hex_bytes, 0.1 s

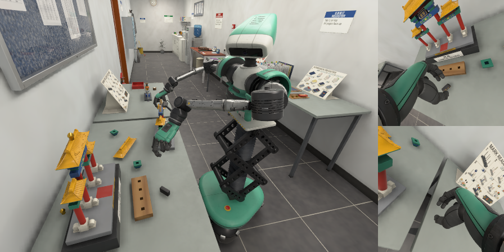R -209 588 1320, 0 100 0, -99 0 -13, 25, tips 15 27 124, 24 67 125, 7 66 125, -10 40 66, -21 39 59. L -99 496 638, 0 100 0, 70 0 71, 35, tips 15 -21 124, 24 -72 125, 6 -72 125, -10 -40 66, -21 -39 59. Base. Camera 672, 2 50 87, 100 -3 0

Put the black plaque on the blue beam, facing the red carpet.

800800800800800800BE180080080080080080080080080080080080080080080074E76B8937FC802782A19800800800800800800800800800800800800800800800800800800
